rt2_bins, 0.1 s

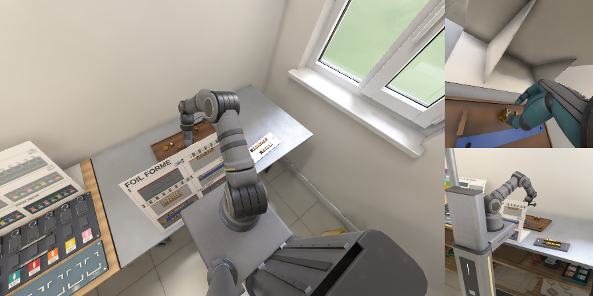R 447 6 70, 0 0 -100, -77 64 0, 13, tips 12 21 104, 13 58 105, 6 36 62. Base. Head -34 58. Camera -3 120 767, 44 -30 -84, -57 -82 0

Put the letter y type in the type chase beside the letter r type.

0 128 128 128 128 128 129 214 128 128 128 128 128 128 128 128 128 128 128 128 128 128
